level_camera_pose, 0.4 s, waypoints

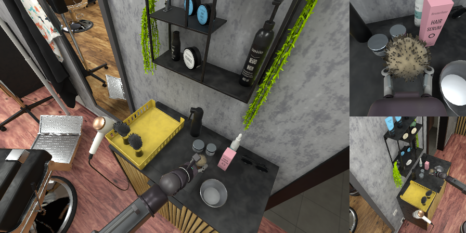R 119 689 314, 67 42 61, 67 -1 -74, 34. Camera 775, 1 77 64, 100 -1 0
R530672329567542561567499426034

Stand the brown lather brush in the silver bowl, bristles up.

R534667311575533558561499421025
